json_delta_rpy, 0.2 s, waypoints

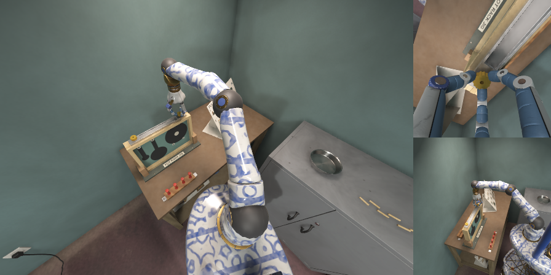R 630 149 313, 0 -1 -100, 84 55 0, 23, tips 0 -20 146, 17 10 146, -17 10 146. Base. Camera 14 134 835, 61 -14 -78, -22 -97 0

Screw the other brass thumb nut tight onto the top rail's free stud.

{"arm": {"position": {"x": 0.1, "y": 0.1, "z": -0.3}, "rotation": {"roll": 0.0, "pitch": 0.0, "yaw": -9.5}, "grip": 0.05, "thumb": {"thumb_x": 0.0, "thumb_y": 18.0, "thumb_z": -9.0}, "index": {"index_x": -22.0, "index_y": -12.0, "index_z": -13.0}, "middle": {"middle_x": 20.0, "middle_y": -15.0, "middle_z": -13.0}}, "base": {"forward": 0.1, "left": 0.0, "turn_left": 0.0}}
